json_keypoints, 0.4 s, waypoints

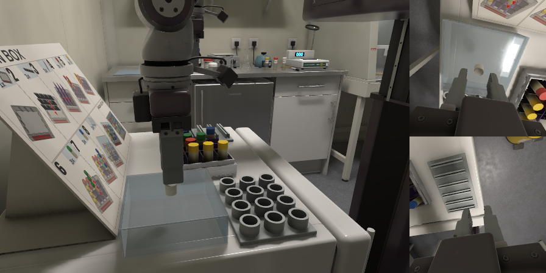R 451 -210 202, 0 0 -100, 1 -100 0, 22. L 555 237 94, 0 0 -100, 1 -100 0, 36. Base. Camera 577 602 276, -18 -92 -34, -98 20 0
{"right": {"points": [450.3, -210.0, 321.8, 450.5, -189.1, 201.7, 450.7, -231.5, 201.8]}, "left": {"points": [555.0, 237.4, 213.5, 555.1, 209.3, 93.6, 554.6, 264.9, 93.4]}, "base": [0.0, 0.0, 0.000]}

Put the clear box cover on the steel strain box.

{"right": {"points": [450.1, -209.8, 321.8, 450.3, -188.9, 201.8, 450.5, -231.3, 201.9]}, "left": {"points": [557.3, 235.5, 184.8, 557.0, 207.6, 64.8, 557.0, 263.1, 64.7]}, "base": [-0.1, 0.1, 0.000]}
